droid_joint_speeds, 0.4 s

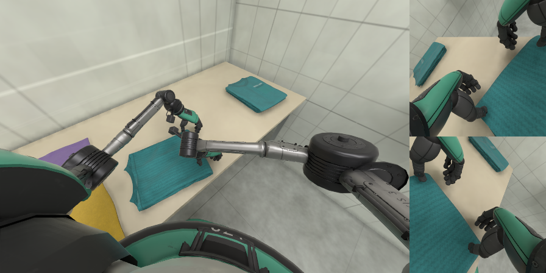R joints 69 2 -100 90 -139 97 -57, 380 94 854, -10 5 -99, 87 -48 -12, 44, tips 15 17 125, 21 76 126, 4 76 126, -13 77 122, -28 78 109. L joints 34 31 -26 79 62 -78 -52, 517 207 852, -5 11 -99, -39 91 13, 44, tips 15 -17 124, 21 -76 125, 4 -77 125, -12 -77 122, -28 -79 109. Torso joints 328. Base. Head 14 49. Camera 96 19 1378, 60 16 -78, 25 -97 -1

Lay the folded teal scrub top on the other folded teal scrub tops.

[-0.08, -0.03, -0.09, -0.12, -0.07, -0.12, 0.02, 0.55, 0.000, 0.000, 0.000, 0.000, 0.000, 0.000, 0.000, 0.000, 0.000, 0.000, 0.000, 0.000, 0.000, 0.000, 0.000, -0.05, -0.05, -0.03, -0.13, -0.03, 0.12, -0.09, 0.54, 0.000, 0.000, 0.000, 0.000, 0.000, 0.000, 0.000, 0.000, 0.000, 0.000, 0.000, 0.000, 0.000, 0.000, 0.000, 0.000, 0.000, 0.000, 0.000, 0.00, 0.00]
